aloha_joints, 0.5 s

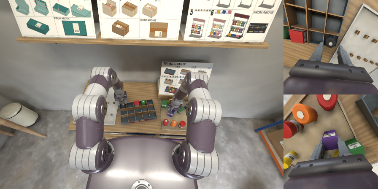R joints 7 58 29 81 -1 12 18, 445 -238 890, 0 0 -100, 41 91 0, 43. L joints 0 53 31 72 -1 25 13, 491 189 935, -1 1 -100, -21 98 1, 47. Torso joints 890. Base. Camera 16 3 1755, 57 2 -82, 4 -100 0
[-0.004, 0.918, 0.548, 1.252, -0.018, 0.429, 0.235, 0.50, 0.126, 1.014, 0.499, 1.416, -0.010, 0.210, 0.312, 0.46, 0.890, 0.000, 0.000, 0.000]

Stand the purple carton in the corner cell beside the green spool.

[-0.004, 0.917, 0.549, 1.253, -0.018, 0.428, 0.235, 0.50, 0.125, 0.950, 0.501, 1.463, -0.005, 0.224, 0.307, 0.34, 0.891, 0.000, 0.000, 0.000]
